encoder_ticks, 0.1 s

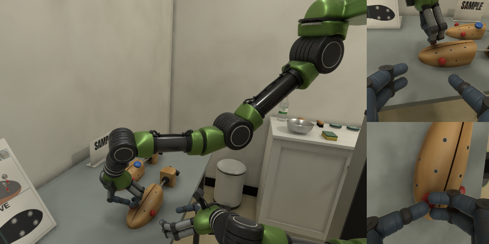R joints -19 43 51 -18 -79 -157, 663 -55 47, -34 -16 -93, -94 13 32, 0, tips 0 -7 126, 12 9 130, -12 9 129. L joints -4 -11 110 67 -74 32, 526 40 83, 78 -46 -42, -51 -86 -1, 59, tips 0 39 145, 12 -37 146, -12 -37 146. Torso joints 576. Base. Camera 527 564 543, -3 -95 -32, -100 1 5
1826,2540,2625,1841,1147,258,0,0,-7,126,12,9,130,-12,9,129,2007,1918,3301,2811,1207,2409,59,0,39,145,12,-37,146,-12,-37,146,576,0,0,2048

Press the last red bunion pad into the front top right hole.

1827,2537,2609,1843,1154,262,13,0,-19,136,12,10,131,-12,12,132,2007,1919,3302,2810,1207,2411,59,0,39,145,12,-37,146,-12,-37,146,575,0,0,2048
